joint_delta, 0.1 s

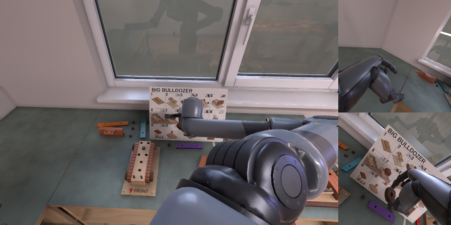R joints -54 61 19 129 20 -64 84, 320 -553 173, 1 0 -100, 53 -85 1, 23, tips 15 18 123, 26 70 125, 6 45 64, -14 43 57. L joints 24 14 0 69 83 -60 -11, 642 97 135, -12 -88 -46, -97 21 -15, 35, tips 17 -11 123, 27 -81 125, 6 -44 75, -13 -41 67. Torso joints 766. Base. Head -58 42. Camera 95 -71 727, 40 -63 -67, -85 -53 0

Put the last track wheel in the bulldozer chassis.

R511484501500511496494485t501508499i499492498m500500500r500500500 L500500500501500500501501t500501500i500500500m500500500r500500500 B500500500
